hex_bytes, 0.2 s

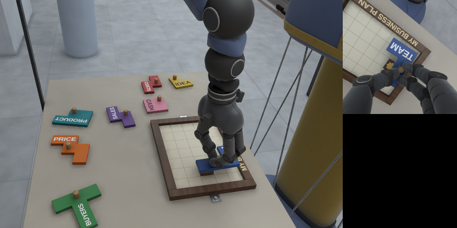R 146 541 545, 9 100 1, 70 -6 -71, 0, tips 0 -12 176, 15 15 179, -15 4 175. Camera 620, 4 61 79, 100 -6 0

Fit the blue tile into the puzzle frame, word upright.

8068AB8BD7FA7E4887FFF800800800800800800800800800
